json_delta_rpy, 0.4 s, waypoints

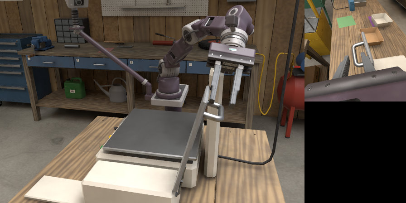R 737 250 333, 74 -10 -67, 0 -99 15, 35. Camera 1368 242 570, -90 -23 -36, -24 97 -2

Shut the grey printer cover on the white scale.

{"arm": {"position": {"x": 6.6, "y": -30.1, "z": 7.3}, "rotation": {"roll": 7.8, "pitch": 3.8, "yaw": 0.4}}}
